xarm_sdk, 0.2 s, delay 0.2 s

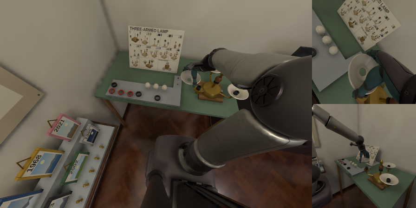R 495 25 943, -5 -1 -100, 91 41 -5, 96, tips 15 -18 120, 21 113 119, 4 109 123, -13 108 121, -28 106 101. Base. Camera 7 163 1427, 49 7 -87, 14 -99 0
arm.set_servo_cartesian([495.4, 25.0, 942.6, -177.1, -0.9, 114.2])
arm.set_gripper_position(850)
arm.move_thumb(15.2, -17.6, 119.6)
arm.move_index(21.2, 113.1, 118.8)
arm.move_middle(4.1, 109.5, 123.2)
arm.move_ring(-12.7, 108.5, 120.7)
arm.move_little(-27.8, 105.8, 101.3)
base.move(0.0, 0.0, 0.0)

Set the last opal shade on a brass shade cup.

arm.set_servo_cartesian([472.7, -43.9, 935.6, -177.1, -1.0, 105.5])
arm.move_thumb(12.4, -10.8, 121.0)
arm.move_index(21.0, 110.7, 119.8)
arm.move_middle(5.2, 102.3, 124.8)
arm.move_ring(-12.3, 103.0, 122.3)
arm.move_little(-27.8, 106.2, 100.9)
base.move(-0.1, -0.1, 0.0)
